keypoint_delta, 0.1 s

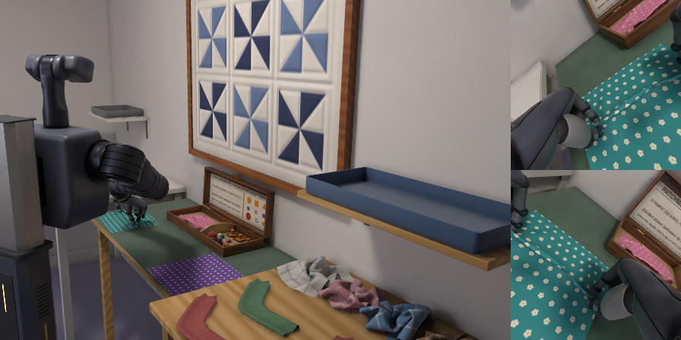R -492 684 1937, -7 99 8, 78 1 63, 0, tips 15 39 123, 17 52 124, 6 45 63, -10 43 56, -22 42 51. L -591 682 2095, 4 99 -9, -88 -1 -48, 0, tips 16 -41 124, 16 -55 125, 6 -45 63, -10 -43 56, -22 -42 51. Base. Camera 705, 0 23 97, 100 -1 0

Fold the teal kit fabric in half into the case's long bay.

R500492500t501511496i502489495m500500501r500500500l501499500 L500492500496500498504501503t501488495i502512495m500500500r500500500l500500500 B500500500
